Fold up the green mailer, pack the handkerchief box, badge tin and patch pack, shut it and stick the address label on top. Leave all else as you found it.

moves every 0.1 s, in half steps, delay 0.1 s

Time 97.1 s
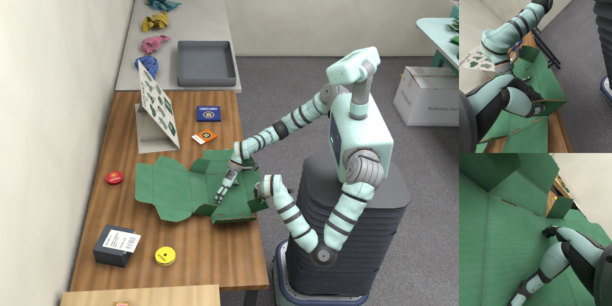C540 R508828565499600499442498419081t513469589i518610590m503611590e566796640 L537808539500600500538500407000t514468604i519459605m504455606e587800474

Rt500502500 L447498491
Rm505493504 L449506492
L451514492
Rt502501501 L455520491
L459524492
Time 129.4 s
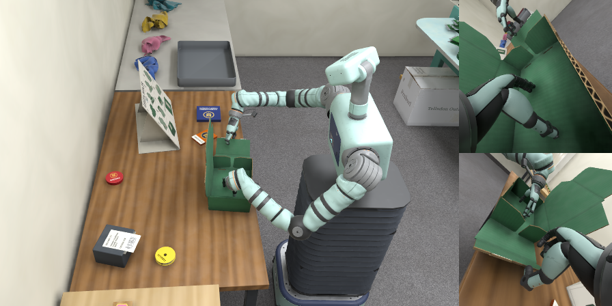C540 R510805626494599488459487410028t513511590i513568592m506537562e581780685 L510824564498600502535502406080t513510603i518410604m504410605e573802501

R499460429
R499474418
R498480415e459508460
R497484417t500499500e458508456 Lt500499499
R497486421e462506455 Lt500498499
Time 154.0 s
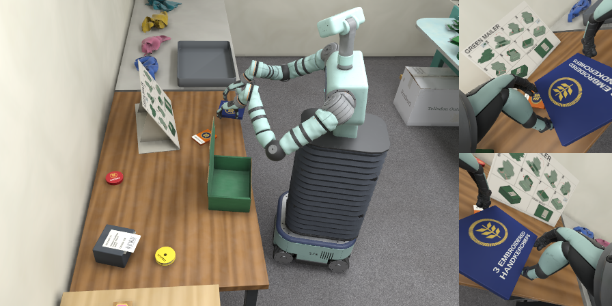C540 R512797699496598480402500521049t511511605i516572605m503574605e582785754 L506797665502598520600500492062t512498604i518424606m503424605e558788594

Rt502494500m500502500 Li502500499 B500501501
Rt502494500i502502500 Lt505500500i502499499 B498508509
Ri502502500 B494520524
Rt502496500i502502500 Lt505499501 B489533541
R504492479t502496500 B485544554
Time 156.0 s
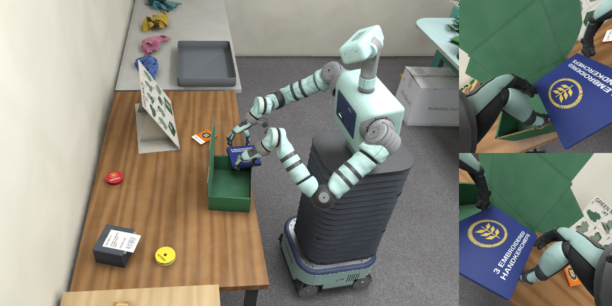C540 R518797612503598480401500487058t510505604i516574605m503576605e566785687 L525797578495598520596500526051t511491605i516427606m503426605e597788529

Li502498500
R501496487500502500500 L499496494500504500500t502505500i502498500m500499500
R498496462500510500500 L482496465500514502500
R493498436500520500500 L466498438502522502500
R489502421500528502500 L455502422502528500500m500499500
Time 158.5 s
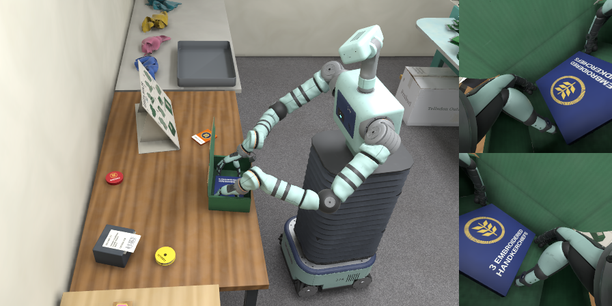C540 R509822591498598480401500511074t512496604i518583605m503583605e565786665 L507822553500598521600500502074t513504605i518417605m503417605e601788523

R503444505 L504468501494504501500
R503398512e480474504 L504442501491508504500
R504392536502502502500e481474518 L506430501485510507500
R506410564505506503500e489488533 L510432498483512508500
R506448595509512504500e501506551 L520440488481512506500
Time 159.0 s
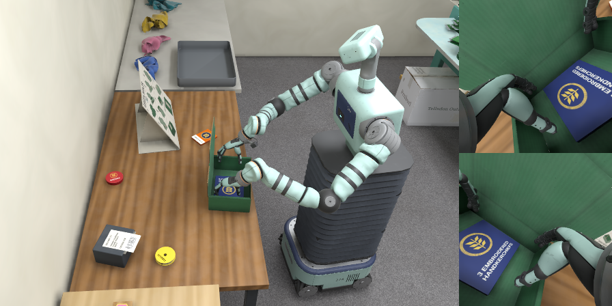C540 R509800601495598482401498513075t512496604i518583605m503583605e562782670 L508807552496599509600505493074t513504605i518417605m503417605e600784519

R502482616513516505500e510518567 L530450477483510506500
R491494622511516506500e514514575 L536458468489506504500
R481494623507514503500e513502581 L536466460
R469494623502510498500e510490586 L537480453503500497500
R460496621497504495500 L538496447509496494500
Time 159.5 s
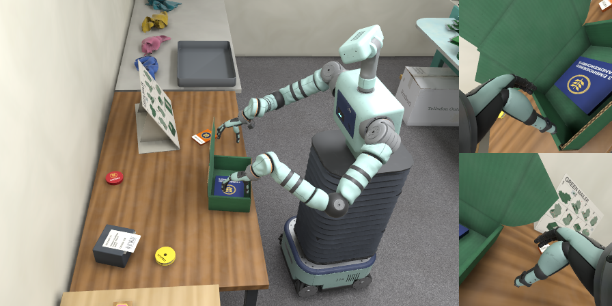C540 R505799631491599488403494524075t512496604i518583605m503583605e566784691 L517799542494600504599506489074t513504605i518417605m503417605e606781509

R456492618494500493500 L533510446513490493500
R456484618492500493500 L526524449517488494500
R460478617495500495500 L519542463521488493500
R463480614 L513554477519488492500
R468516597 L508562488511492494500
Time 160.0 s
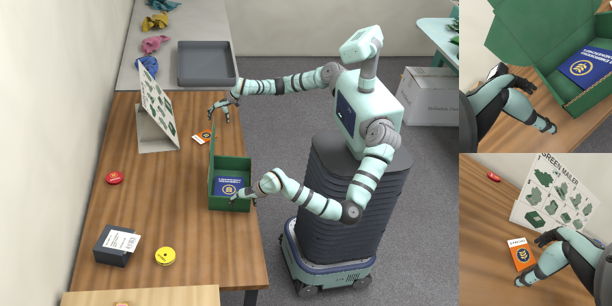C540 R493795663497599483403501524075t512496604i518583605m503583605e570778711 L523809531499598519600501500074t513504605i518417605m503417605e616784505

R477548574 L505560495
R488540541 L503536497500498500500
R499512513500500502500
R502498502
hold
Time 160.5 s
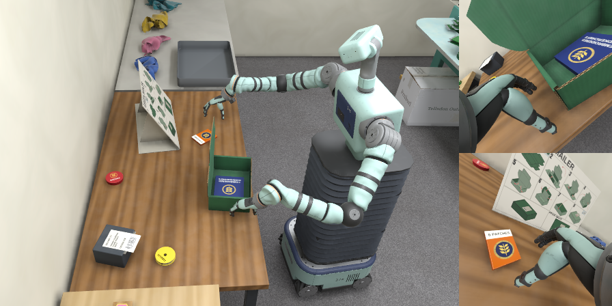C540 R489803673496598483403500524075t512496604i518583605m503583605e574779715 L523817530500598521600500502074t513504605i518417605m503417605e618787507

hold
B503498506
B508495517
B514491528
B519487538
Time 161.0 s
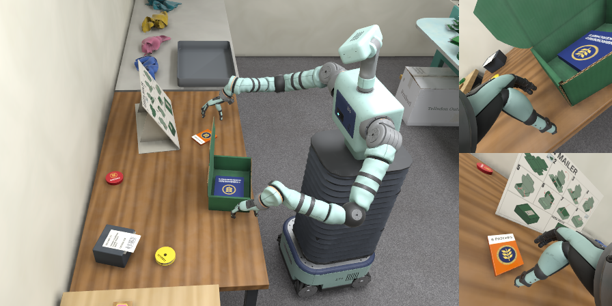C540 R484802666497599483402500519075t512496604i518583605m503583605e566779713 L525817525499598521600500507074t513504605i518417605m503417605e620787506

B524483549
B529481558
B532479564
B535478570
B537477574
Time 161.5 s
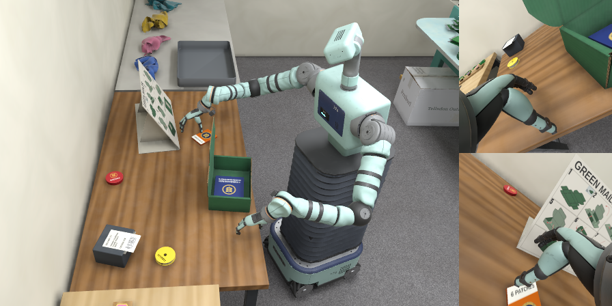C540 R456803629501598483400500494075t512496604i518583605m503583605e529779697 L532817503494598520595500532074t513504605i518417605m503417605e628787508

B539476577
B539476577
B538477575
B536478571
B533479566
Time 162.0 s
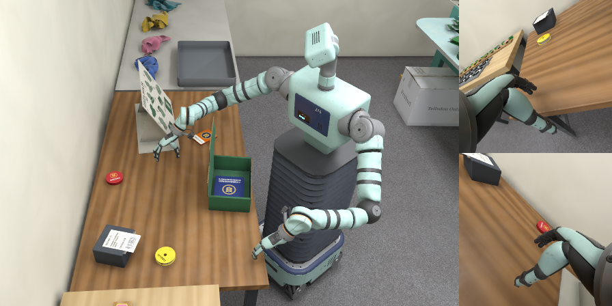C540 R438803579506599484406500466075t512496604i518583605m503583605e489779665 L546817480488598517582500557074t513504605i518417605m503417605e637787512

B529481560
B525483551
B521486542
B516490531
B510493520
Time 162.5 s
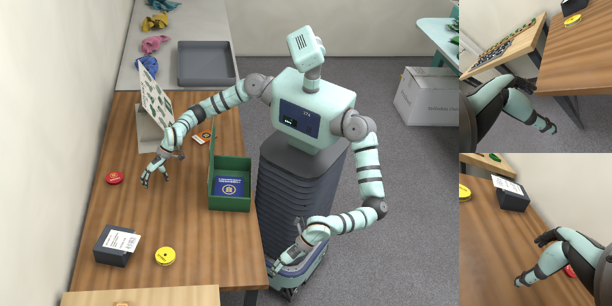C540 R435803549509599485413500451075t512496604i518583605m503583605e468779639 L557817469486598515572500570074t513504605i518417605m503417605e643787516

B504497509
hold
hold
hold
hold
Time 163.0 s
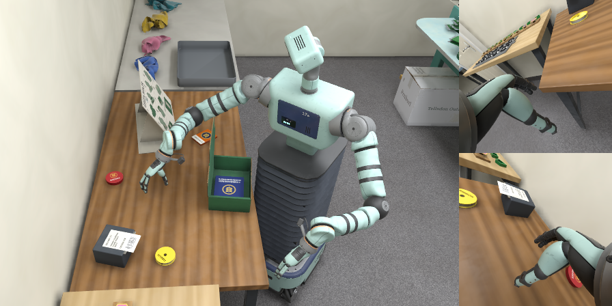C540 R435802548508599485413500450075t512496604i518583605m503583605e467779637 L559817468485598515571500570074t513504605i518417605m503417605e643787516

hold
hold
hold
hold
hold
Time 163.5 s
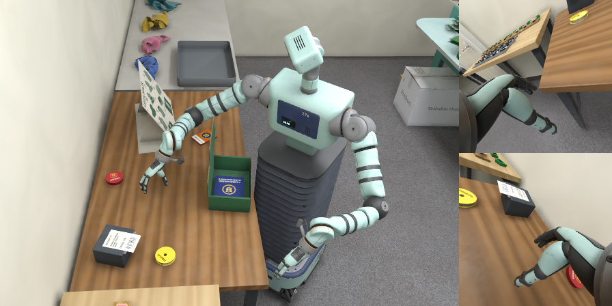C540 R435803548509599485413500450075t512496604i518583605m503583605e467779637 L558817468485598515571500570074t513504605i518417605m503417605e643787516

R495448513502502500500
R485404528507508496500t500497500i500503500m500503500
R477410544523520491500t500494499i500506499m500507500
R467436556538532488500
R454460555544536486500
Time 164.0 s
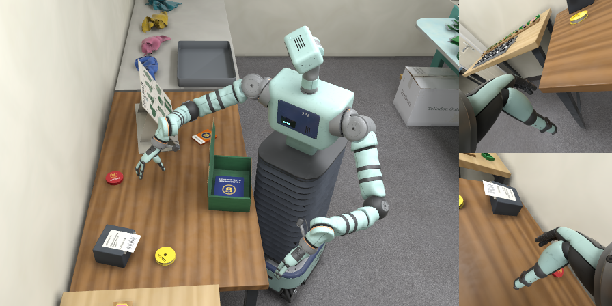C540 R430786557513599499407512464081t512491604i518588605m503588605e462767634 L558817468485598515571500570074t513504605i518417605m503417605e643787516

R436480546545538488500
R413504533541536493500
R394524523533532499500
R391540517512522508500
R394548519494510518500
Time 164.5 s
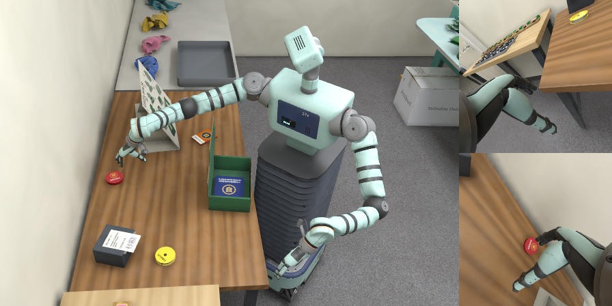C540 R402791566521595521402522500081t512490603i518589604m503590605e462754616 L558817468485598515571500570074t513504605i518417605m503417605e643787516

R400552540475498526500
R412556558461490529500
R438574564461490527500
R463584559469492519500
R485556536484494510500
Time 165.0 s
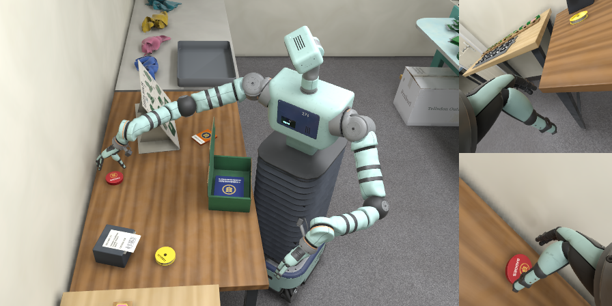C540 R384808578503600496400502491081t512490603i518589604m503590605e460763634 L558817469485598515571500570074t513504605i518417605m503417605e643787516

R498518511
R504500499498500502500
hold
R503496503
hold
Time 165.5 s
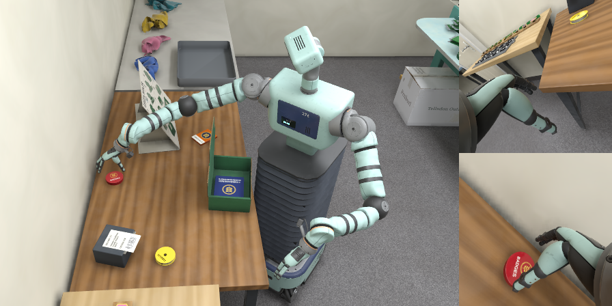C540 R384811579501600493400500490081t512490603i518589604m503590605e461764637 L558817468485598515571500570074t513504605i518417605m503417605e643787516

hold
R505528513
R507556523
R506554519
R504540507
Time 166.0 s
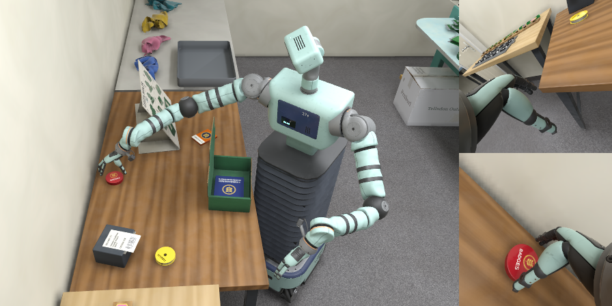C540 R384820582501600493400500490081t512490603i518589604m503590605e462768638 L558817468485598515571500570074t513504605i518417605m503417605e643787516

R504522501
hold
hold
Rt500502501i500497501m500497500
Rt500507501i500492501m500492500
Rt500511501i500489501m500488500
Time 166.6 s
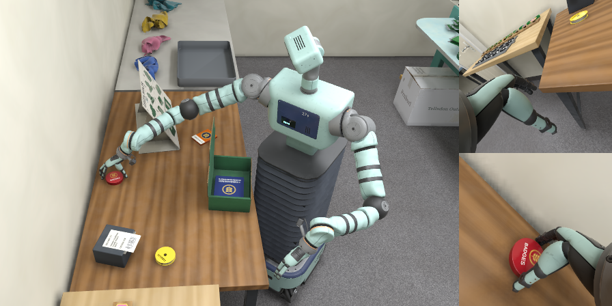C540 R384823582501600493400500490081t512491604i518587605m503588605e462769638 L558817468485598515571500570074t513504605i518417605m503417605e643787516

Rt500511501i500488500m500488500
Rt501505501i500498500m500497500
Rt501504501i500497501m500501500
Rt500510502i500494502m501500500
Rt500514502i500489501m500497500
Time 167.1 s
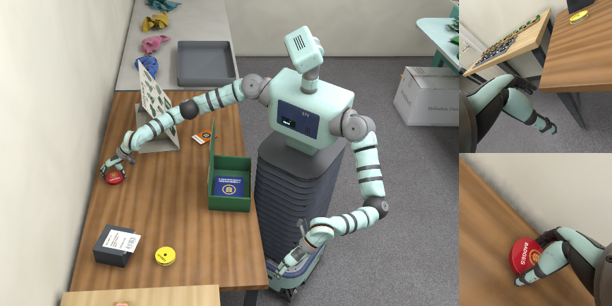C540 R384823582501600493400500490071t513496605i518581605m503580605e462769638 L558817468486598515571500570074t513504605i518417605m503417605e643787516

hold
Rt500514501i499487500m500494500
hold
Rt500515501
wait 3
R508452509500508500500e492480518
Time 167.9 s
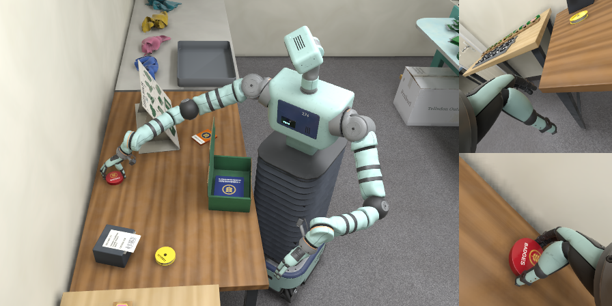C540 R384823582501600493400500490069t512497605i518579605m503578605e462769638 L558817468485598515571500570074t513504605i518417605m503417605e643787516

R516410519500518500500e486466540
R529400533500518500500
R540402543500510500500
R541406550500496500500
R538412553500486500500
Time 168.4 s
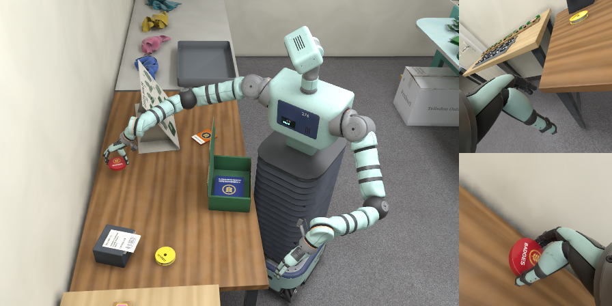C540 R392799591499600493400499499069t512497605i518579605m503578605e460759656 L558817468485598515571500570074t513504605i518417605m503417605e643788516

R532430553500484498500
R523448548500488498500
R513470530
Rt502515502
R502494502
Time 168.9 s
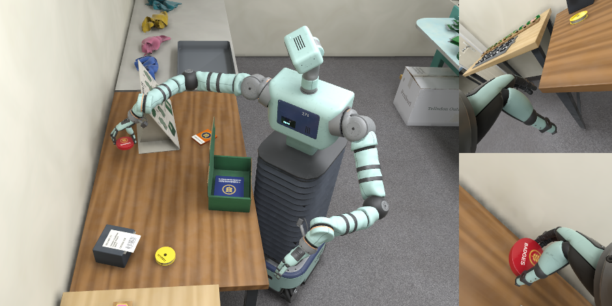C540 R396789600500600492400500491069t512497605i518579605m503578605e461750668 L558817468485598515571500570074t513504605i518417605m503417605e643788516

hold
hold
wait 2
R504494501
hold
hold
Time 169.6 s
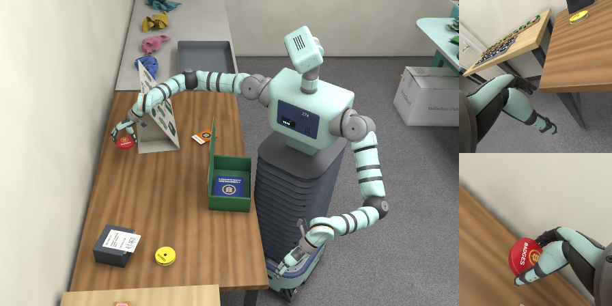C540 R397788600501600493400500491069t513497605i518579605m503578605e461750668 L558817468486598515571500570074t513504605i518417605m503417605e643788516

Rt500515502m500497500
hold
B498503500
B493511500
B487523499
B481535499
B475544499
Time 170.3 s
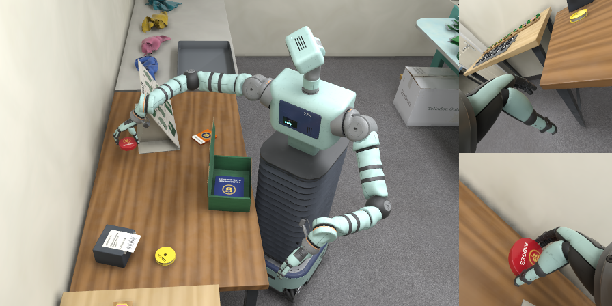C540 R403790600501600492400501491069t513497605i518579605m503578605e472749668 L565817468486598515571499570074t513504605i518417605m503417605e654788515

B471549498
Rt499515501m501497500 B470551498
B471550498
B474546499
B478539499
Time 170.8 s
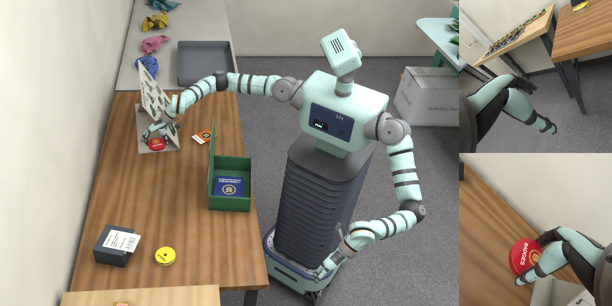C540 R436788598500600493400500492069t512497605i518579605m503578605e503750665 L596817465485598515572500570074t513504605i518417605m503417605e684788512

B483529499
B490518499
hold
hold
hold
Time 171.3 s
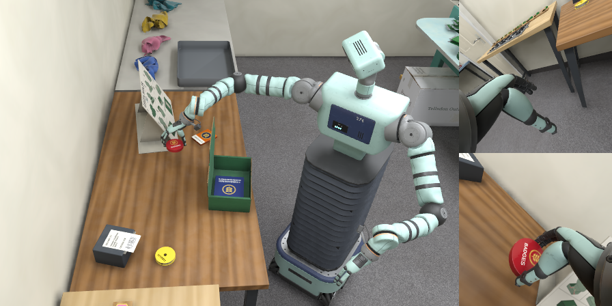C540 R449788597500600493400500492069t511497605i518579605m503578605e513750664 L609817463485598515572500570074t513504605i518417605m503417605e693788511

hold
Rt502514502
hold
hold
hold
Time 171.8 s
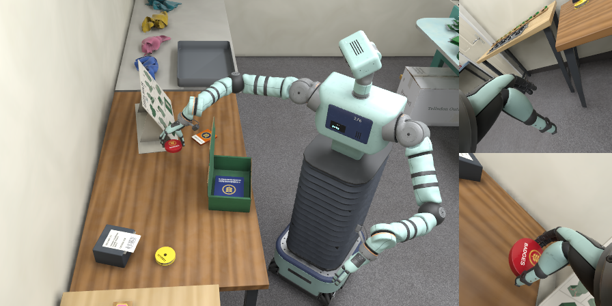C540 R448788597500600493400500492069t512497605i518579605m503578605e513750665 L608817464485598515572500570074t513504605i518417605m503417605e693788511

R508452498
R521406493
R542396487
R559404479
R566410474500494500500
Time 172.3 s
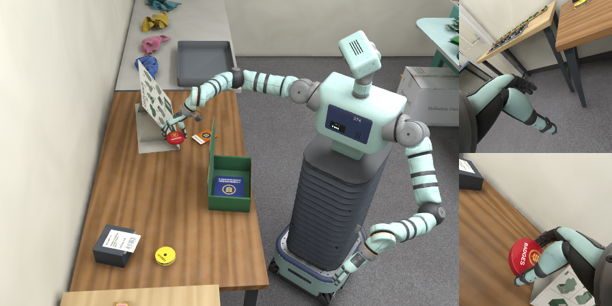C540 R455768594500600492400499492069t513497605i518579605m504578605e513740665 L608817464486598515572500570074t513504605i518417605m503417605e693788511

R567414469500488500500
R566416465500486498500
R566416463500486498500
R572420464500486498500
R580428462500486500500
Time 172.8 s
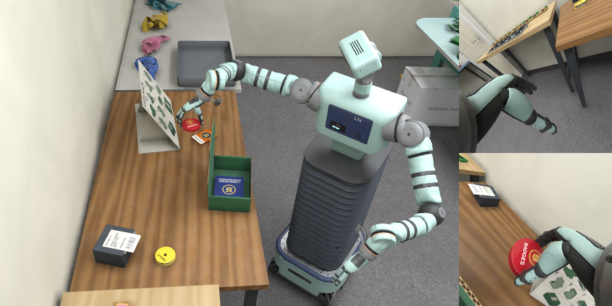C540 R471748586501600493402499481069t513497605i518579605m504578605e512731661 L608817464486598515572500570074t513504605i518417605m503417605e693788511

R591448464500490500500
R599470465
R602496468
R600522470500504498500
R583554476500508498500
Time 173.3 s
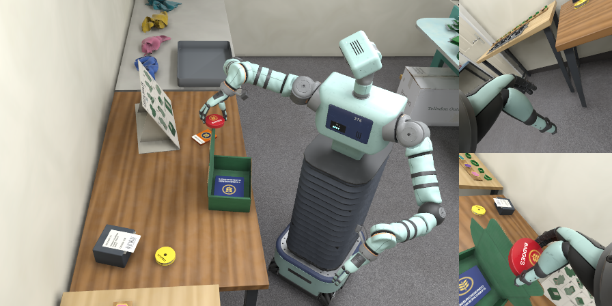C540 R496741577501600493403499476069t513497605i518579605m504578605e511725654 L608817464486598515572500570074t513504605i518417605m503417605e693788511

R559580481500512498500e490522471
R536596486500514498500e489542476
R521604491500514498500
R511606496500512498500
R508606498500510498500
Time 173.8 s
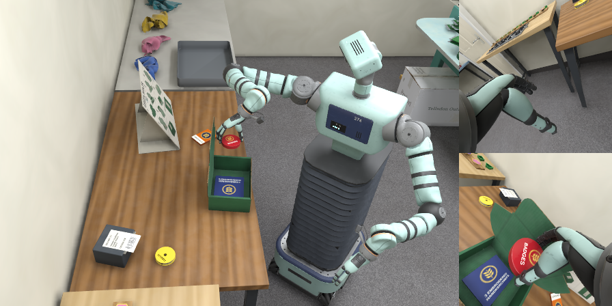C540 R508769572500600493401500489069t513497605i518579605m504578605e509735649 L608817464486598515572500570074t513504605i518417605m503417605e693787511

R506606501500506500500
R504606501500502500500e501572496
R504604499t500514502i499488501
R502598500
R502558502
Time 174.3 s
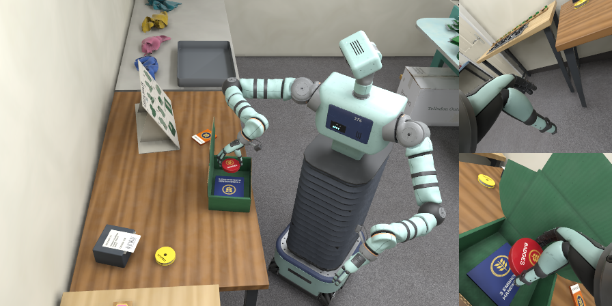C540 R509796572501600493400500492069t513497605i518579605m504578605e510752648 L608817464486598515572500570074t513504605i518417605m503417605e693788511

R503516503
hold
hold
hold
hold
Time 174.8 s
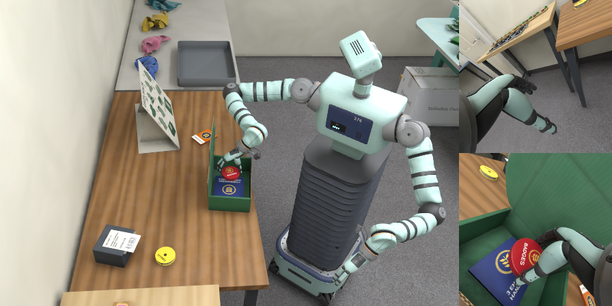C540 R509801572501600493400500492069t512497605i518579606m504578605e510754649 L608817464486598515572500570074t513504605i518417605m503417605e693788511

R500496500
R500498498
hold
R500496502
hold
hold
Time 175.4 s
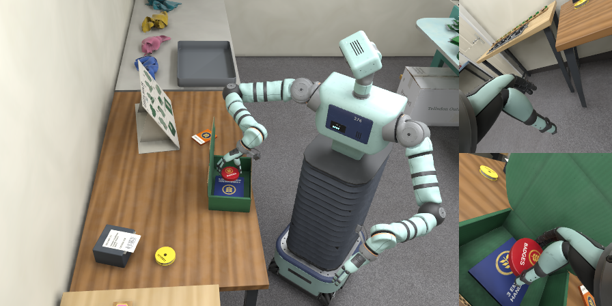C540 R508801572501600493400500492069t512497605i518579606m504578605e510754649 L608817464486598515572500570074t513504605i518417605m503417605e693788511

R502528502
R503560503
R503564503
R501554504
R502538502
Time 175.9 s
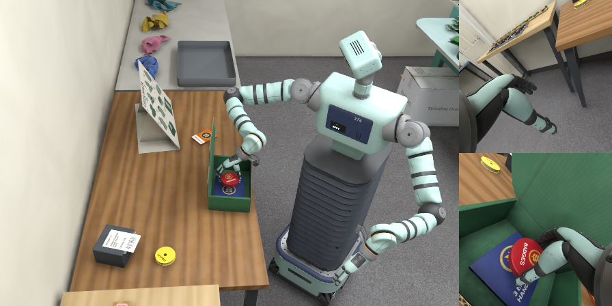C540 R509813572501600493400500492069t512497605i518579606m504578605e512762649 L608817464486598515572500570074t513504605i518417605m503417605e693788511

R502526502t500510501i500491501
R502514502t500503500i500497500m500499500
Rt500499500i500501500m500501500
Rt500499500m500502500
Rt500499500i500502500m500503500
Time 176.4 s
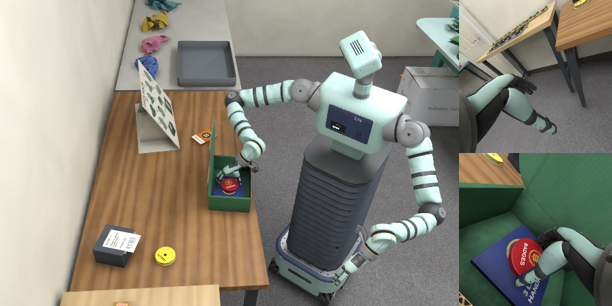C540 R509819572501600493400500492072t512494605i518580606m503579605e512764649 L608817464486598515572500570074t513504605i518417605m503417605e693788511

Rt500499500i500502500m500503500
Rt500497499i500505500m500507500
Ri500505500m500509500
Rt501497499i500506499
hold
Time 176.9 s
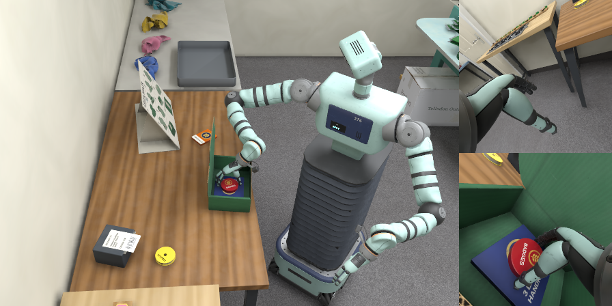C540 R509819572501600493400500492081t512491604i518587605m503588606e512764649 L608817464486598515572500570074t513504605i518417605m503417605e693788511

hold
Rt500499500
Rt500499500
hold
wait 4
R504442489498498500500 L502494502
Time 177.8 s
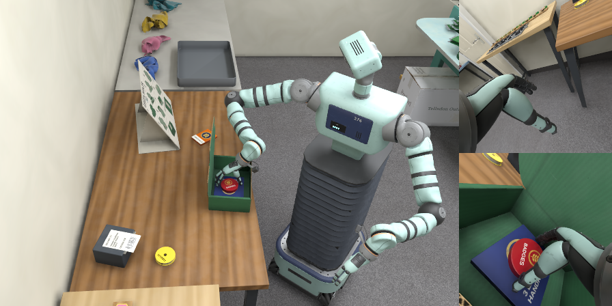C540 R509819572501600493400500492081t513489603i518589604m503589605e512764649 L608817464486598515572500570074t513504605i518417605m503417605e693788511

R507390474494496501500 L504492501
R512382452494496501500 L504492501
R516394431494498501500 L507494503
R513398417492498502500 L507494503502500498500
R506400415494496501500 L506492501
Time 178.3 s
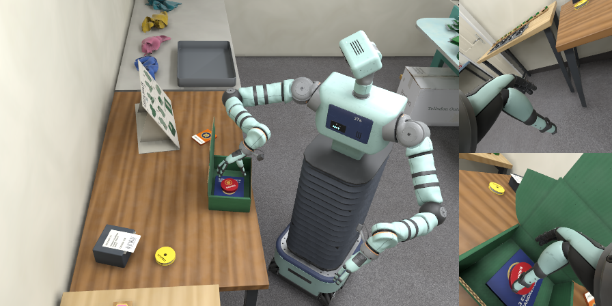C540 R511790557500599487401498490081t513489603i518589604m503589605e509754635 L609816464486598516572499570074t513504605i518417605m503417605e694787510

R496394423496498501500 L505492503
R484390434 L505492505
R464396438 L507490505
R444410438e515478435
R415438445502502500500e518498439 L504492501
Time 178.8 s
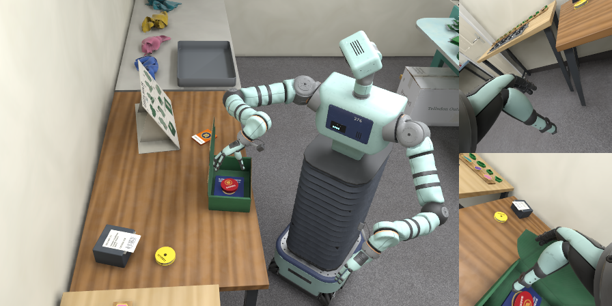C540 R501761535500599486401499489081t513489603i518589604m503590605e511742616 L610815464487598516572499570074t513504605i518417605m503417605e695786510

R388468454504504499500 L504492501
R376490465504504501500 L502492502498500502500
R378506473505504503500 L504492501
R393540480505504503500
R417566485503502503500 L504494501
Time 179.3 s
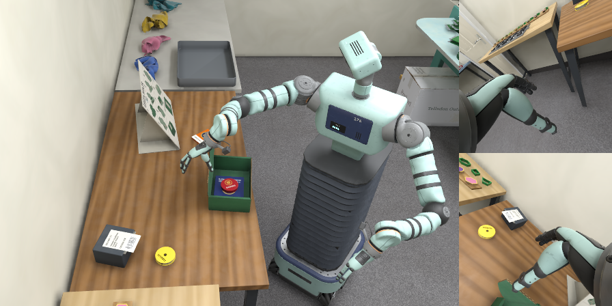C540 R473762526502600492400502492081t513489603i518589604m503590605e517741601 L611814464486598515572500570074t513504605i518417605m503417605e697786510

R452550494501502504500 L504496501
R482518504
hold
hold
hold
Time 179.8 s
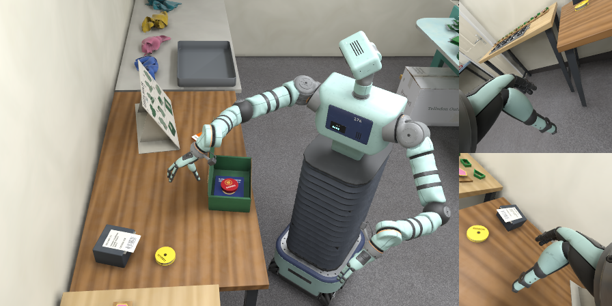C540 R466769525501600492400500493081t513489603i518589604m503590605e519742598 L611813464486598515572500570074t513504605i518417605m503417605e697786510

hold
R502500502 L498498500
R503502503
hold
hold
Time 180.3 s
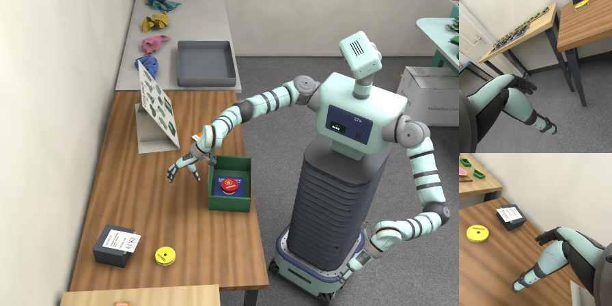C540 R466769525501600492400500493081t513489603i518589604m503590605e518742599 L611814464486598515572500570074t513504605i518417605m503417605e697786510

hold
B500500498
B499501490
B499503479
B499504468
B498505458
